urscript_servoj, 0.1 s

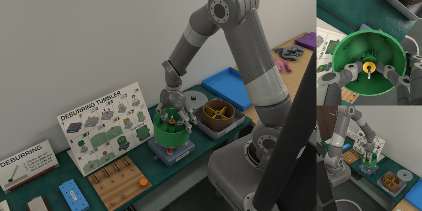R joints -25 26 -15 124 4 37 134, 490 89 995, 0 0 -100, -80 -60 0, 28, tips 0 -27 176, 30 103 174, 0 25 178, -30 95 176. Torso joints 867. Base. Camera -245 574 1812, 67 -38 -64, -49 -87 -1
servoj([-0.4402, 0.4518, -0.2704, 2.1559, 0.0617, 0.6465, 2.3313])
rq_move(208)
set_thumb([0.000, -0.027, 0.176])
set_index([0.030, 0.103, 0.174])
set_middle([0.000, 0.025, 0.178])
set_ring([-0.030, 0.095, 0.176])
set_torso([0.867])
set_base([0.000, 0.000, 0.0000])

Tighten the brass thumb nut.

servoj([-0.3746, 0.4448, -0.1970, 2.1549, 0.0013, 0.6433, 2.0812])
rq_move(196)
set_thumb([0.000, -0.032, 0.176])
set_index([0.030, 0.107, 0.171])
set_middle([0.000, 0.029, 0.178])
set_ring([-0.030, 0.101, 0.173])
set_base([0.000, 0.000, -0.0002])
